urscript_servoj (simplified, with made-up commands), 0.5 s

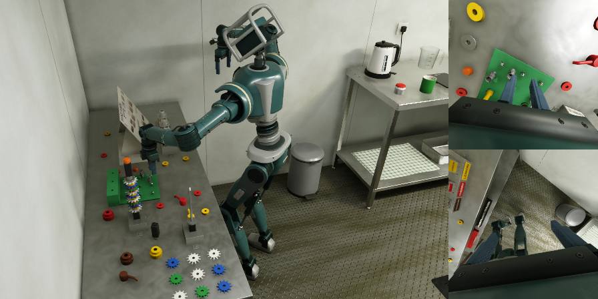R joints 128 59 -102 121 -63 98 -118, 345 -233 353, 0 0 -100, 0 -100 0, 110. L joints 97 91 -116 111 -97 72 78, 338 456 95, 0 0 -100, -84 54 0, 28. Torso joints 429. Base. Camera -648 1525 1157, 41 -72 -56, -87 -49 0
right: servoj([2.2324, 1.0360, -1.7731, 2.1156, -1.0934, 1.7157, -2.0607])
right: rq_move(0)
left: servoj([1.6993, 1.5839, -2.0319, 1.9295, -1.6918, 1.2601, 1.3676])
left: rq_move(189)
set_torso([0.429])
set_base([0.000, 0.000, 0.0000])

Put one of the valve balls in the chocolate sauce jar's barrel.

right: servoj([2.2342, 1.0352, -1.7722, 2.1142, -1.0919, 1.7179, -2.0610])
left: servoj([1.7467, 1.7149, -2.1547, 1.8331, -1.7107, 1.1846, 1.1572])
set_torso([0.428])
